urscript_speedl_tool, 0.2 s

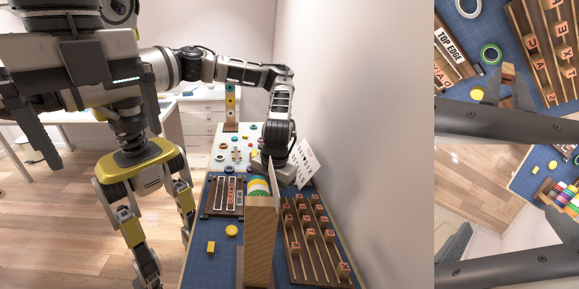R -143 116 222, 0 100 0, 78 0 63, 110. L 130 428 417, 0 100 0, 71 -1 -71, 17. Base. Camera 526, -3 51 86, 100 5 0

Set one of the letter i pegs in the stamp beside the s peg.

speedl(in_tool([0.000, 0.000, 0.000, 0.00, 0.00, 0.00]), a=5) # right
rq_move(0) # right
speedl(in_tool([0.009, -0.086, 0.000, -0.01, 0.00, 1.28]), a=5) # left
rq_move(255) # left
set_base([0.000, 0.000, 0.00])
